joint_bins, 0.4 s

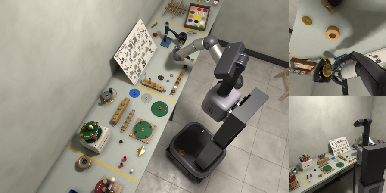R joints 126 6 13 96 -111 -56 -5, 588 -267 119, 37 -93 3, 47 16 -87, 2, tips 12 32 105, 20 45 105, 5 47 106, -9 36 47. Torso joints 698. Base. Camera -141 798 1515, 36 -34 -87, -68 -73 0

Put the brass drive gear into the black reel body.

121 131 115 120 109 135 132 0 128 128 128 128 128 128 128 128 128 128 128 128 128 128 128 128
